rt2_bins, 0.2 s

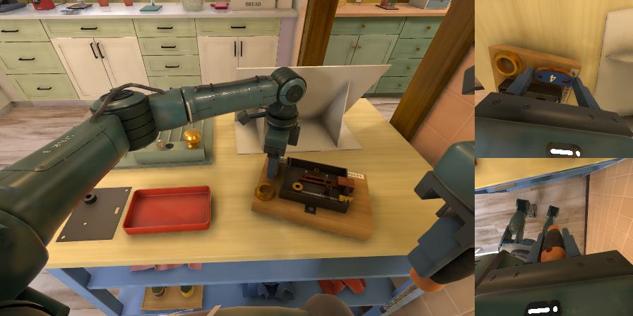R 258 -119 267, -1 -1 -100, 42 -91 0, 33. L 549 81 65, 0 0 -100, 100 3 0, 77. Base. Head 19 42. Camera 108 28 472, 70 25 -67, 33 -94 0

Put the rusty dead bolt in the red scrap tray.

0 128 128 128 128 128 128 255 128 126 150 127 128 128 76 128 128 128 128 128
